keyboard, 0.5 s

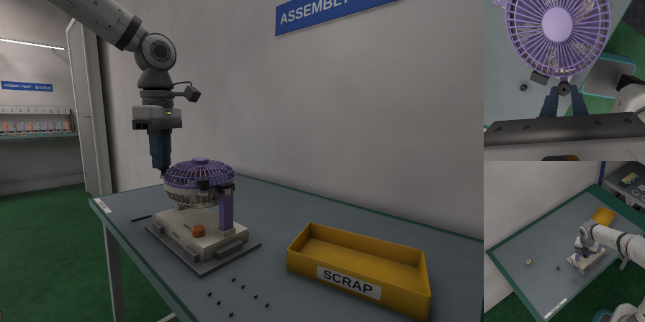R -178 105 521, 0 100 -1, -29 -1 -96, 21. Base. Camera 275, 0 19 98, 100 -1 0

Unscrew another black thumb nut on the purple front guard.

> s2 q27 z15
